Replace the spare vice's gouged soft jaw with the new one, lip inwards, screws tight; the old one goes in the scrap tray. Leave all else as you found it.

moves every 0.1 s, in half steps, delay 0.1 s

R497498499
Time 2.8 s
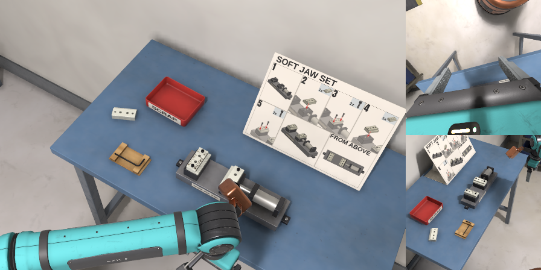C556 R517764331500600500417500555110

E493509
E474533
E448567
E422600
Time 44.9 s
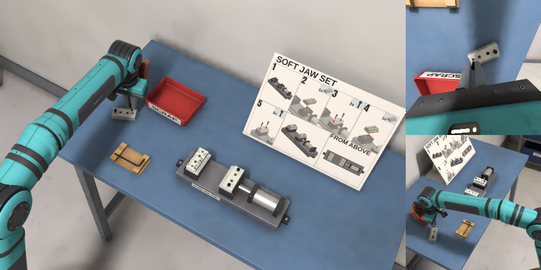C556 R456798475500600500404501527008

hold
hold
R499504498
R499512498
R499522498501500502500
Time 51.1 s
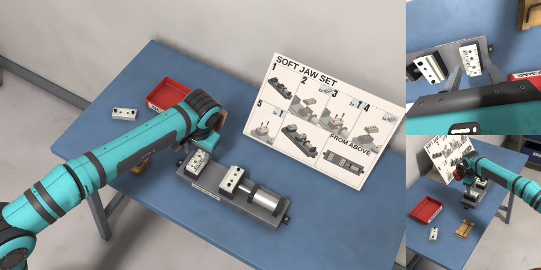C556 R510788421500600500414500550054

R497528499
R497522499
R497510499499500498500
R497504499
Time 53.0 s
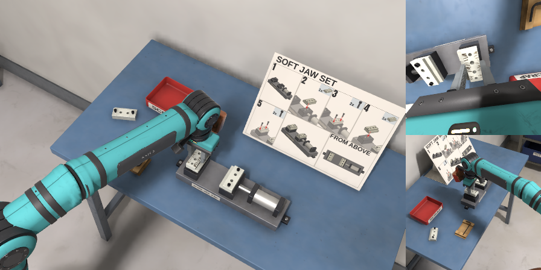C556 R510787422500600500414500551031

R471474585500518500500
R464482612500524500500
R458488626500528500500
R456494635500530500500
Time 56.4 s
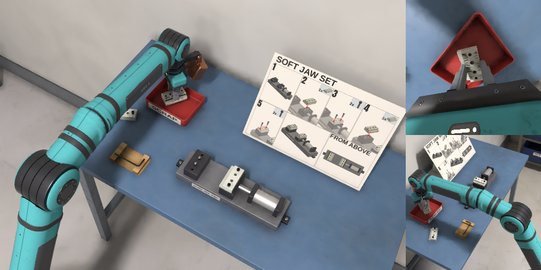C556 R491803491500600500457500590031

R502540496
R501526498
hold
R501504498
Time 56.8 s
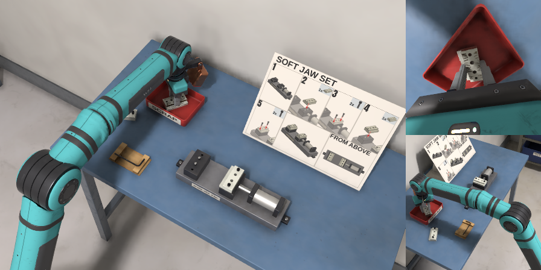C556 R491809491500600500457500591031

hold
hold
R499500497500500500521
hold
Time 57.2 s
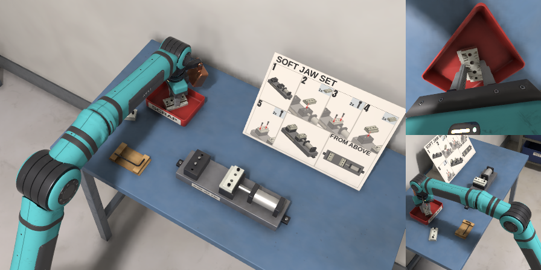C556 R491809491500600500457500590034

hold
hold
R498492499
R498484499
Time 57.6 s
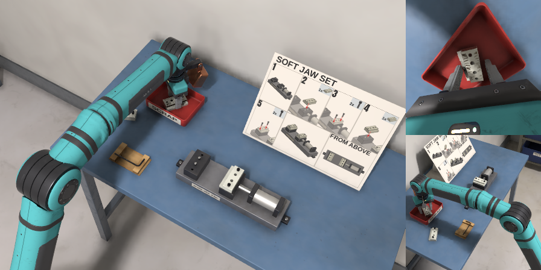C556 R491809491500600500457500590052

R498472499500502500500
R497456496500506500500
R480444491500512500500
R455436482500518500500
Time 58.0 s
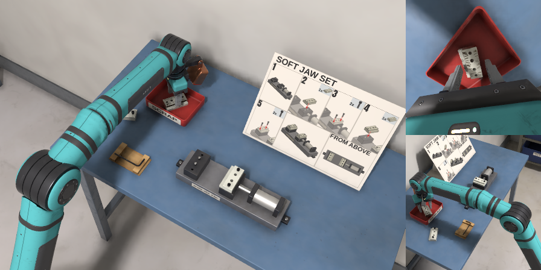C556 R491804490500600500460500592052

R425440472500526500500
R401454462500532500500
R386472457500538500500
R380486455500540500500
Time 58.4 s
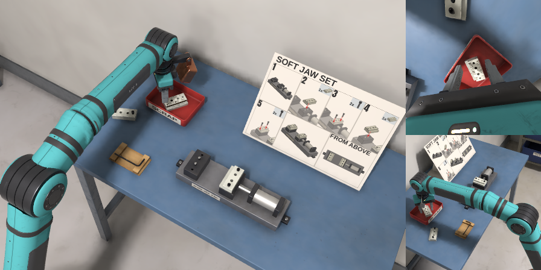C556 R476796485500600500476500597052

R379496456500540500500
R382504456500538500500
R394514459500532500500
R412524466500526500500
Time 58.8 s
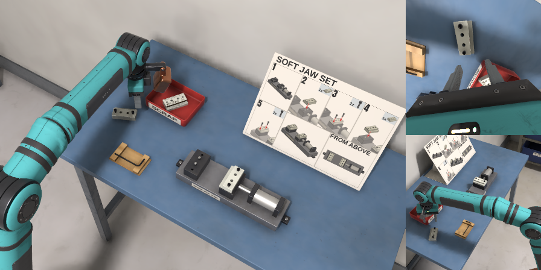C556 R457796478501600500498500600052

R438530475500520502500
R464530487500514502500
R486520493
R496510496
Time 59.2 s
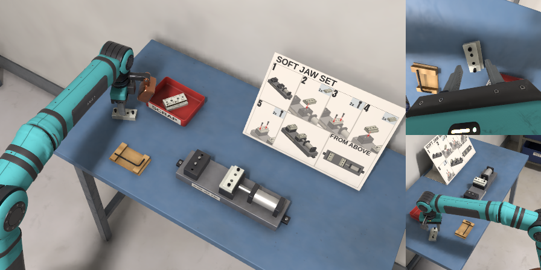C556 R449801476500600500508500600052

hold
hold
hold
R500498498
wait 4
R500506496
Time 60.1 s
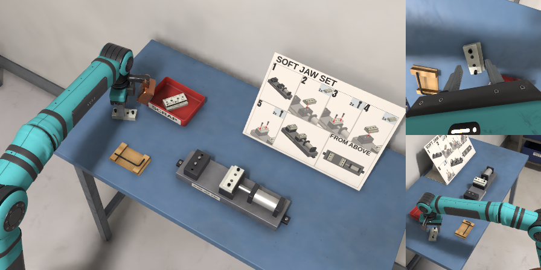C556 R449802476500600500508500600052

R500514496500502500500
R500528496
R500536498
R498534498
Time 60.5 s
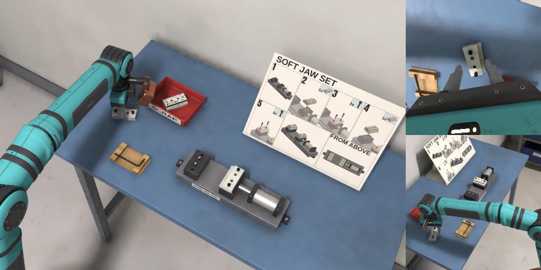C556 R449806475500600500509500600052

R500526498
R500514498
hold
hold
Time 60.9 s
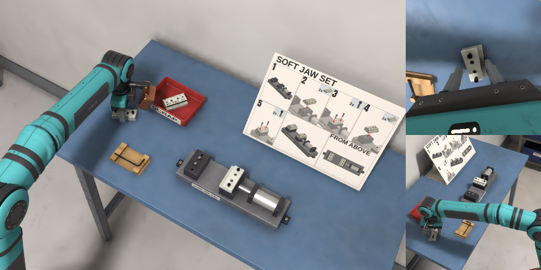C556 R449810475500600500509500600052

hold
hold
R500498498502500498460
R500498498502500498460
R500496498500500500460
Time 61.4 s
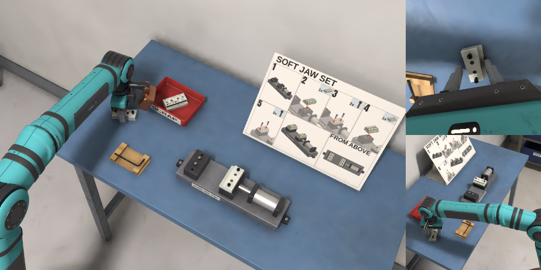C556 R449810475500600500509500600032

R500496498500500500468
hold
hold
R500492498
R500484498
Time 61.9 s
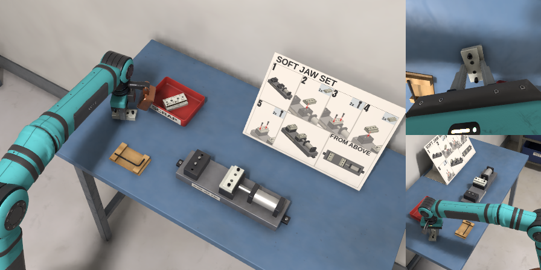C556 R449810475500600500509500600031

R500466496500506500500
R502444496500516500500
R511420487500532500500
R527404475500550500500
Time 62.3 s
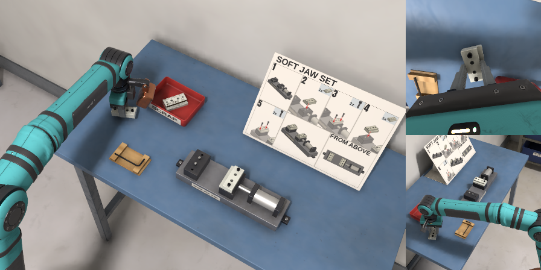C556 R449803475501600500517500599031

R547404455500564500500
R566416440500572502500
R575436431501574502500
R582454425500576500500
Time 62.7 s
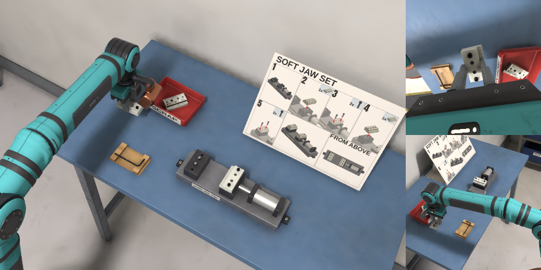C556 R458789467500600501553500585031

R583468422500576500500
R585478423499576498500
R584484423500576500500
R583486423500576500500
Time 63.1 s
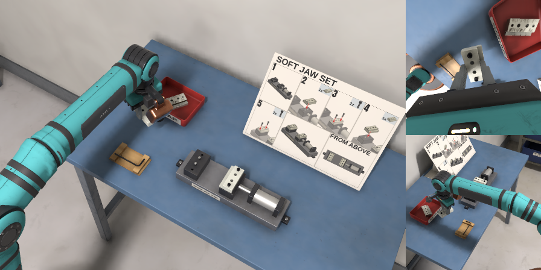C556 R472784454500600501584500554031

R583490423500576500500
R585492424498576499500
R586494423498576499500
R587496420498576500500
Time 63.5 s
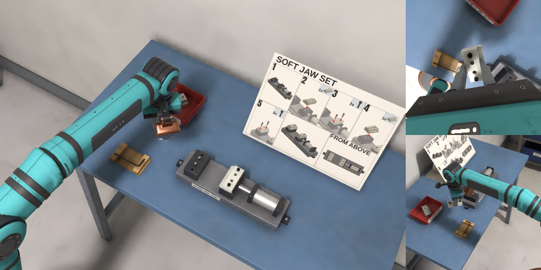C556 R487783442500600500599500513031

R589498419500574500500
R589500417500574500500
R585504420500568500500
R577506427500560500500
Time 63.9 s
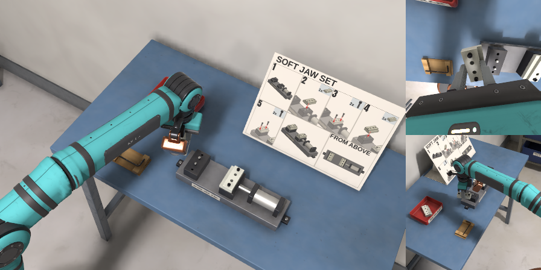C556 R502784429500600501596501470031

R560510444499544498500
R541512462499530498500
R521510479499518498500
R509506491
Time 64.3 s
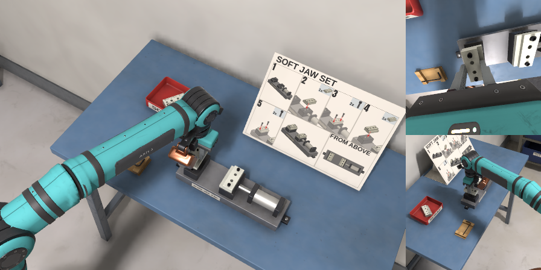C556 R510786421500600501587500451031

hold
R499498498
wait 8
R496498500
hold
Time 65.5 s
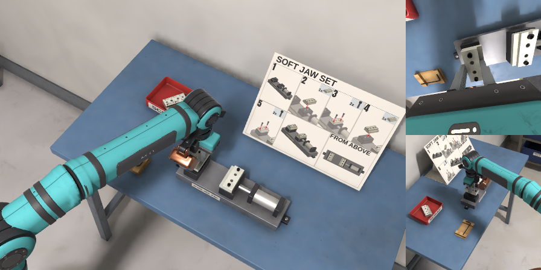C556 R511787421500600500586500450031

hold
R497496499
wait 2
R497502499
R500508500
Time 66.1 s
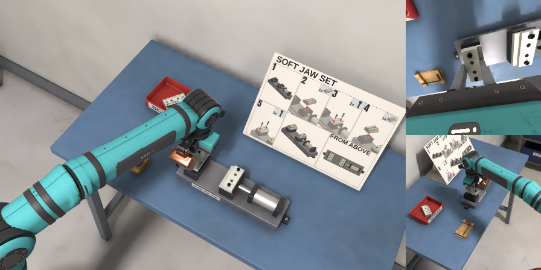C556 R510787421500600500586500450031

R500516500
R500518500
R499520498
R497520499
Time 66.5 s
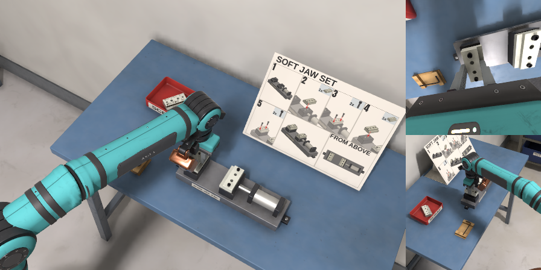C556 R511790421500600500586500450031

R497518499
R497516499
hold
hold
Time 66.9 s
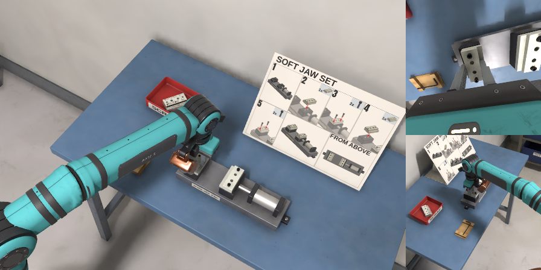C556 R511793421500600500586500450031

hold
R497500499
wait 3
R497500499501500502514
R497500499501500502511
hold
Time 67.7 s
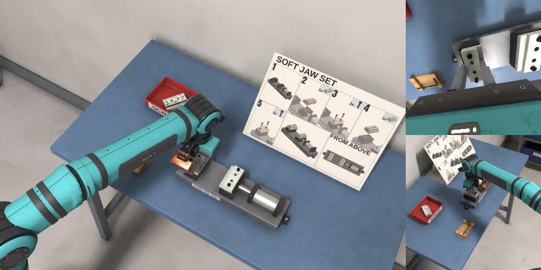C556 R511793421500600500586500450042

hold
R497494499
R497488499
R499484503
R504482511499500498500
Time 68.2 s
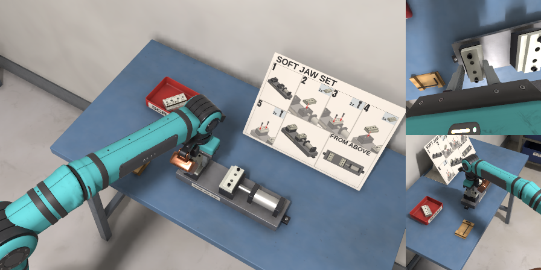C556 R511792421499600500586501450042

R510486522
R517490529
R517494529
R515496526
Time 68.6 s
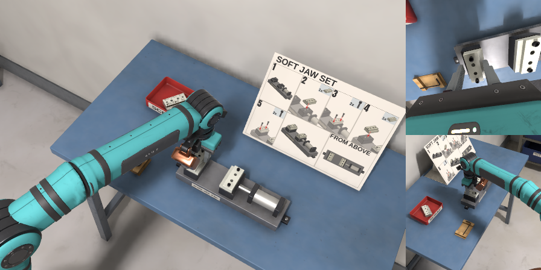C556 R513790424500600500586500450042

R508496518
hold
hold
hold
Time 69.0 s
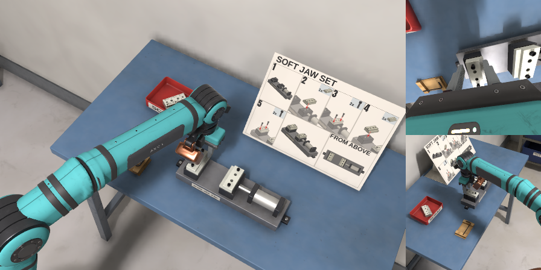C556 R515790427500600500586500450042

hold
R497498499500500500471
hold
R502498496
R507498496
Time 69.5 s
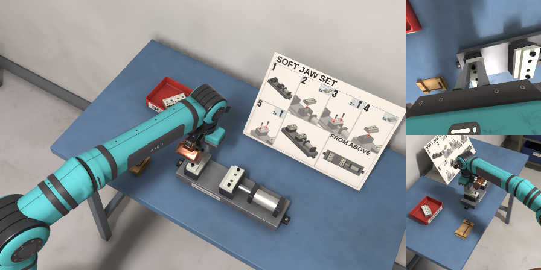C556 R515790427500600500586500450013

R515498505
R515498517
R506498522
R489498518
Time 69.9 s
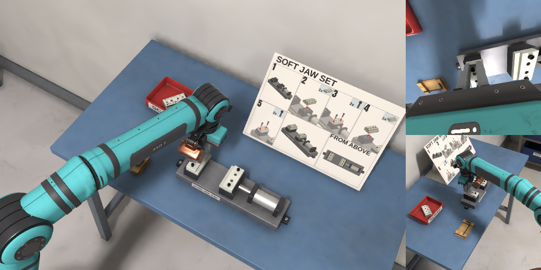C556 R516790429499600500586500450013

R473498490
R466496466
R479496457
R498496469
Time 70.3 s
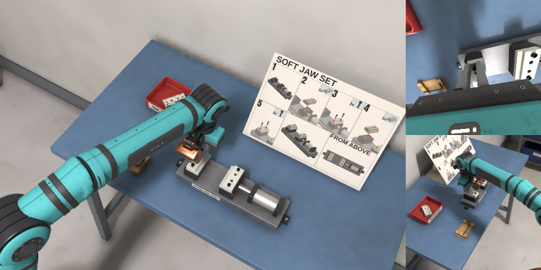C556 R513790426500600500586500450014

R520496502
R530500531
R517500541
R496500530
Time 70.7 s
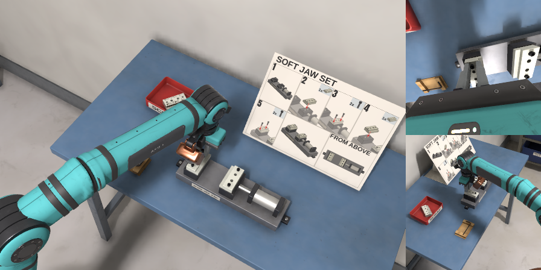C556 R516790429499600500586500450013

R476498495
R466496466502500499500
R479496457
R498494469
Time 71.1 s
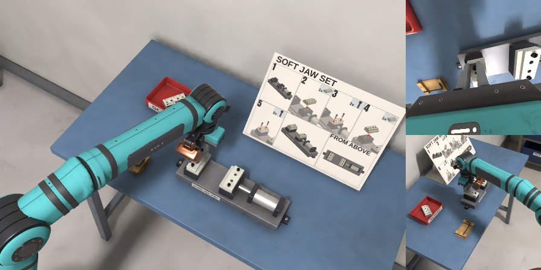C556 R513790426500600500586500450013

R518496503
R529498534
R517500541
R498500529
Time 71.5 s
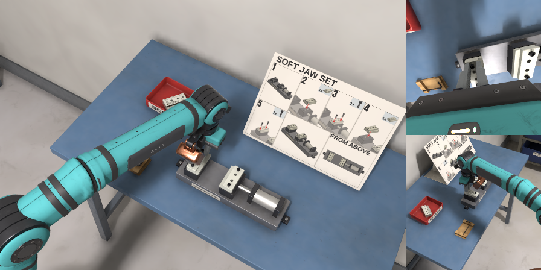C556 R516790429499600500586501450014

R475498493
R466496466
R479496457
R498496469
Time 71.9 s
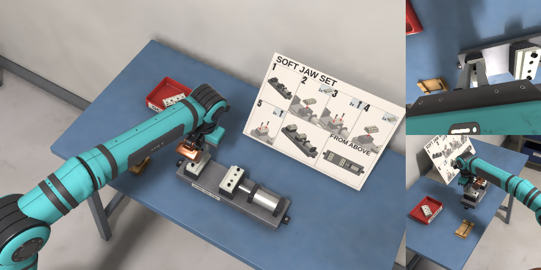C556 R513790426500600500586500450013

R518496503
R528498532
R517500541
R498500529
